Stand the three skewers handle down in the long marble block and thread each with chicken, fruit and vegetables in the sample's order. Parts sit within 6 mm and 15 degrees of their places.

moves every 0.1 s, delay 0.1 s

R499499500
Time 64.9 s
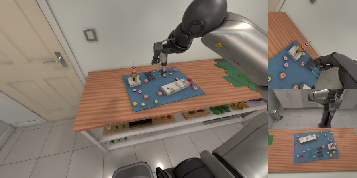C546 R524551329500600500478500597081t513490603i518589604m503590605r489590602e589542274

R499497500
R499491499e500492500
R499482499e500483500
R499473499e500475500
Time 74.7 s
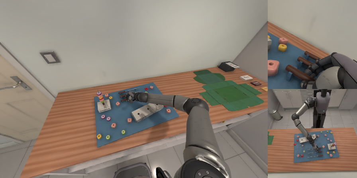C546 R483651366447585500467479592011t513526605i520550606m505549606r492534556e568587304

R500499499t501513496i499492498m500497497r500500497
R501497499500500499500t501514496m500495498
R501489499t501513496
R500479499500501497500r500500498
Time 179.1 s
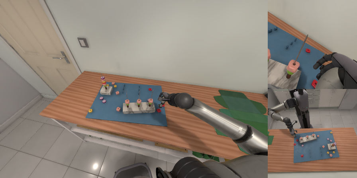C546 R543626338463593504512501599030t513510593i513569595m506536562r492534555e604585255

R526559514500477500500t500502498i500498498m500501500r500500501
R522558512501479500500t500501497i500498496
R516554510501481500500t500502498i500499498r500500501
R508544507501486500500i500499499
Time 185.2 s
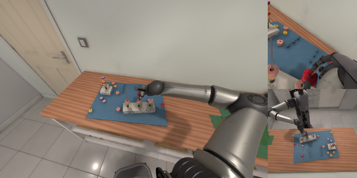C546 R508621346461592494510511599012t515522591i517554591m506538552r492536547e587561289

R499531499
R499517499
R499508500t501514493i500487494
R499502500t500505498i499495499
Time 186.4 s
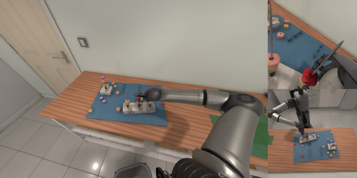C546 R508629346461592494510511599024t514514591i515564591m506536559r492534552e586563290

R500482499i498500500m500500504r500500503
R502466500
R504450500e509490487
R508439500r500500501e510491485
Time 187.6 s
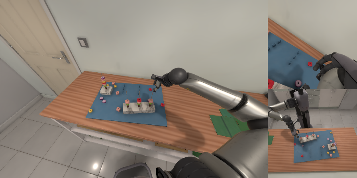C546 R534602349462592503522506597023t514515590i514564591m506536562r492534555e599568271

R550547505504511498500
R546551504504511498500
R542554504504509499500
R537558504503507499500
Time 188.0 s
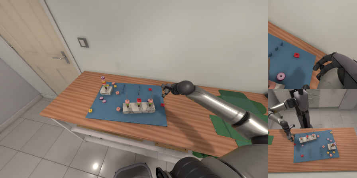C546 R551618351464593512534502594023t514515590i514564591m506536562r492534555e603579262

R530562505
R522564505
R513563504
R506555503
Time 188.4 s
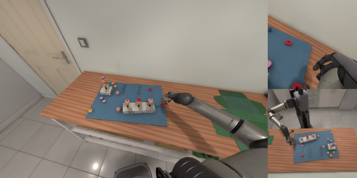C546 R560643353465593514537500593023t514515590i514564591m506536562r492534555e603580261

R500544502
R498529501
R498515500
hold
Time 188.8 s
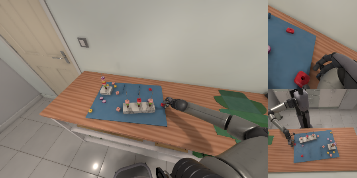C546 R560652353465593514537500593023t514515590i514564591m506536562r492534555e601578267

hold
hold
R497503501
R494506502
R493510503
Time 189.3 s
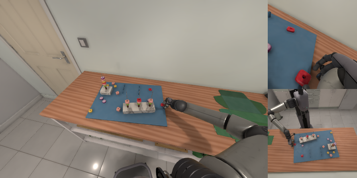C546 R559653354465593514537500593023t514515590i514564591m506536562r492534555e601577269

R492510503t500504500i500496500
R494508502i500495500
R495506501t500504500
Ri500495500
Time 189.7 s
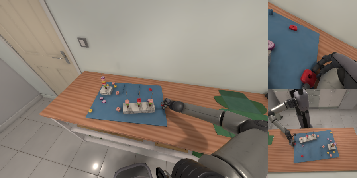C546 R558656354465593514537500593018t514518590i514560591m506536562r492534555e599576273

Rt500502500i500495500
Rt500499500i500499500
Rt500503499i500497499m500500499r500500498
Rt500507498i501494497m500500497
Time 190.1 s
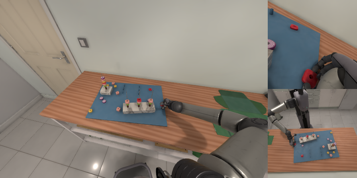C546 R557657354465593514537500593014t514520590i514557591m506536560r492534554e599576274

Rt500508498i501493497r500500497
Rt501509498i502491497m500500497
R500498500m500500497r500500498
R499488500r500500498
R498475500t501509497m500500497r500500498
R493458498r500500498
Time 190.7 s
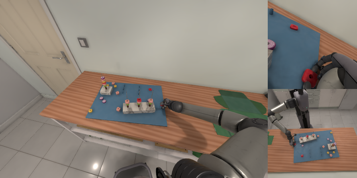C546 R557655354465593514537500593013t514520591i515556591m506536557r492534551e599576272

R488445496499499500500
R482437494497497501500m500500498r500501498
R477435494496494501500
R474434494494492502500
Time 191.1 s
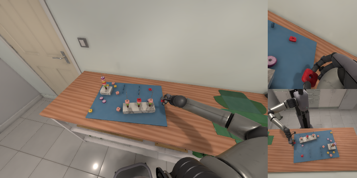C546 R553637354465593512536502593013t514521591i515556591m506536554r492534549e602578265

R472435494494491502500m500501499r500501499
R471435493494491502500
R469437492495492502500
R465444490496495501500
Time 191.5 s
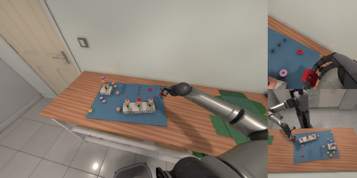C546 R544615351462592502527508596013t514521591i515556591m506537553r492535548e601573268

R460455489
R461472489
R467486491
R479495494
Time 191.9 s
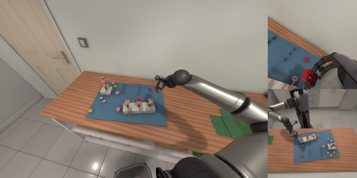C546 R532601348461592499524511597013t514521591i515556591m506537553r492536548e598564273

hold
hold
hold
R500502499t502510495i501490496
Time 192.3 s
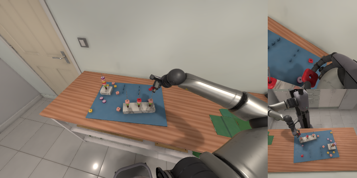C546 R528600347461592499524511596013t514521591i515556591m506537553r492536548e597563274

R501504499t502516493i502485493
R502505499t502517492i502484492r500501499
R501505499t502518491i503483492
R500506499
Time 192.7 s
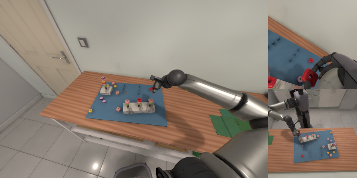C546 R529602347461592499524511597013t515521591i514555591m506537553r492536547e597564274

R499509499
R499514500
R499520500
R499532500
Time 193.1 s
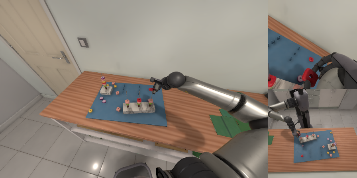C546 R529606347461592499524511597012t516522591i515555591m506537553r492537547e598565274

R499544499e501513502
R499553499
R499555499
R499545499
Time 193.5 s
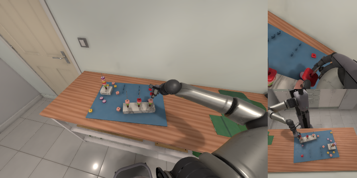C546 R529621347461592499524511597011t516523590i515555591m506537553r492537547e597568275

R499531499
R499517500
R499508500t500513495i502487495
Rt500504499i501495499
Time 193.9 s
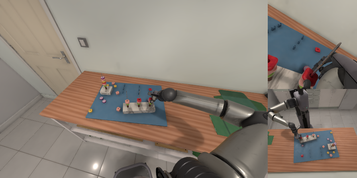C546 R529629347461592499524511597011t516523590i515555591m506537553r492537547e597569276

R499501499t500499500i500501500
Rt500498499i500502500
Rt499497499i499503500
Rt499496500i499504501
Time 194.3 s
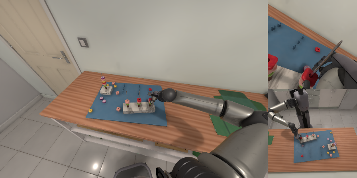C546 R529629346461592499524511597015t516520590i515557590m506537553r492537547e597569276

Rt498493501i499507500m500499504r500499504
Rt497494500i499506500m500500505r500497505
Rt498498500m500500505r500498505
R504498499t499498500i500503501m500500505r500499504
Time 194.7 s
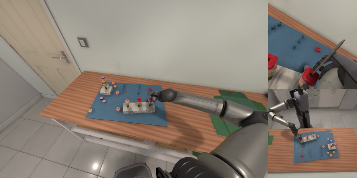C546 R529629346461592499524511596024t513514591i513564591m506537557r492534551e597569276

R514495499t500499500m500500504r500500504
R524492503m500500503
R532490513
R530490528501500500500
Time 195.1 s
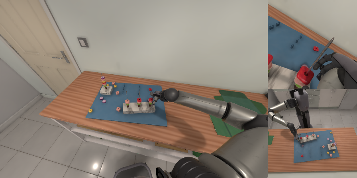C546 R536627348461592499524511596026t514513591i514566592m506537562r492534555e599572272

R522493545502500500500m500500501
R511499557503500499500
R505507562505500498500
R502516561506500498500
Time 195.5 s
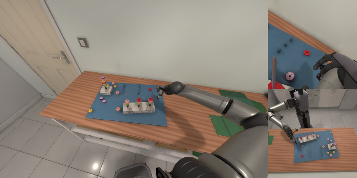C546 R542626362461592500523510597026t514513591i514566592m506537562r492534555e594566280

R501525558507500498500
R500532555506500499500
R499538552505500499500
R498541548
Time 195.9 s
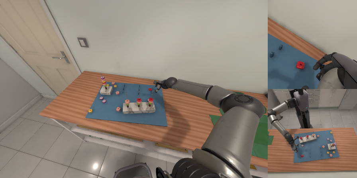C546 R543636384463593507523502597026t514513591i514566592m506537562r492534555e581566295

R496542543
R494538533
R492531522
R493522512
